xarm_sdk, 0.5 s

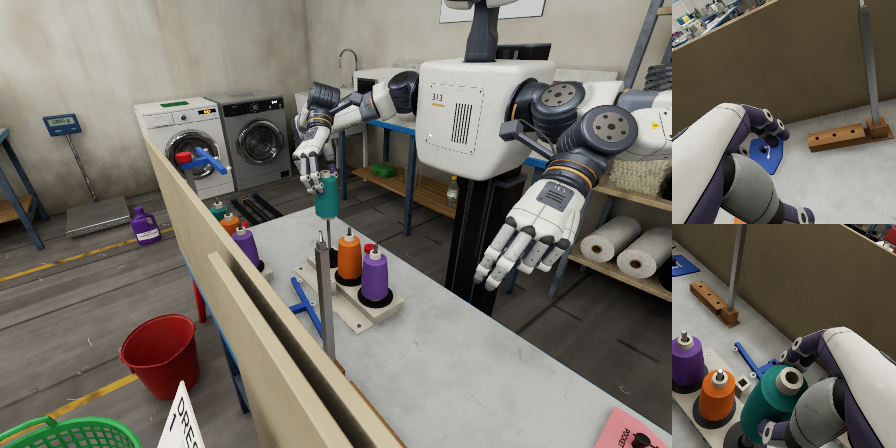R 479 -62 232, -4 32 -95, 91 40 10, 47, tips 15 14 124, 24 75 125, 6 76 125, -10 42 56, -22 42 51. L 460 359 237, 27 -18 -95, -93 -31 -21, 73, tips 15 -3 125, 24 -91 126, 7 -91 126, -10 -40 66, -22 -39 60. Camera 857 556 535, -48 -73 -49, -82 57 -4
right.set_servo_cartesian([479.0, -62.0, 232.2, 174.0, -18.0, 115.7])
right.set_gripper_position(415)
right.move_thumb(15.2, 14.0, 124.4)
right.move_index(23.7, 75.5, 125.4)
right.move_middle(6.0, 76.2, 125.0)
right.move_ring(-10.0, 42.1, 56.1)
right.move_little(-21.9, 42.1, 50.9)
left.set_servo_cartesian([459.9, 359.0, 237.4, -167.7, -14.7, -74.5])
left.set_gripper_position(650)
left.move_thumb(14.7, -2.9, 124.7)
left.move_index(23.5, -91.2, 125.6)
left.move_middle(6.8, -91.3, 125.5)
left.move_ring(-10.1, -40.4, 66.1)
left.move_little(-21.6, -38.8, 59.6)

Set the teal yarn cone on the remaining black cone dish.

right.set_servo_cartesian([479.1, -61.4, 176.2, 173.9, -18.0, 115.8])
right.set_gripper_position(287)
right.move_thumb(16.2, 32.2, 121.5)
right.move_index(22.6, 65.5, 123.3)
right.move_middle(6.0, 67.2, 122.3)
right.move_ring(-10.1, 42.3, 55.9)
right.move_little(-21.4, 41.7, 51.1)
left.set_servo_cartesian([459.9, 359.2, 237.4, -167.7, -14.7, -74.5])
left.set_gripper_position(649)
left.move_thumb(14.8, -3.1, 124.8)
left.move_index(24.0, -91.3, 125.5)
left.move_middle(6.8, -92.3, 125.5)
left.move_ring(-10.2, -40.4, 66.1)
left.move_little(-21.2, -39.3, 59.3)
